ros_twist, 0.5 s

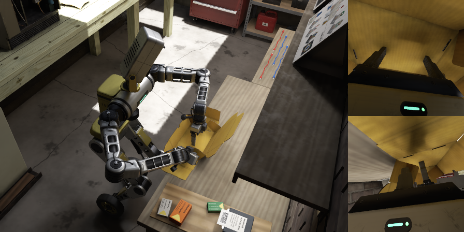R 457 -95 51, 16 75 -64, -98 20 -1, 0. L 422 57 15, 5 0 -100, 4 100 0, 100. Base. Camera 738 -1130 1347, -26 67 -70, 91 41 5

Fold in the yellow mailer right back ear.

right_twist: {linear: {x: 0.039, y: 0.096, z: -0.034}, angular: {x: -0.01, y: 0.00, z: -0.19}}
right_gripper: {position: 0.000}
left_twist: {linear: {x: 0.000, y: 0.000, z: 0.000}, angular: {x: 0.00, y: 0.00, z: 0.00}}
left_gripper: {position: 0.100}
cmd_vel: {linear: {x: 0.000, y: 0.000}, angular: {z: 0.000}}
